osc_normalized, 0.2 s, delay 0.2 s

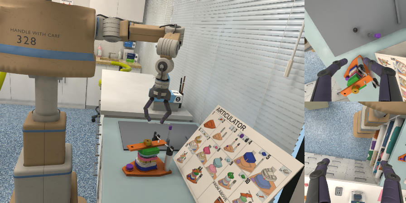R 285 -196 424, 0 0 -100, 0 100 0, 126, tips 0 -74 146, 0 74 147. L 300 458 153, 1 0 -100, 46 89 0, 38, tips 0 28 146, 0 -27 146. Base. Camera 1106 102 509, -88 36 -30, 33 93 15

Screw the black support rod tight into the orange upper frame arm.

[-0.002, 0.000, 0.000, 0.000, 0.000, 0.000, -1.00, 0.000, 0.000, 0.000, 0.000, 0.000, 0.000, -0.141, 0.083, -0.152, -0.003, 0.002, 0.230, 0.40, 0.000, 0.000, 0.000, 0.000, 0.000, 0.000, 0.000, 0.000, 0.000]
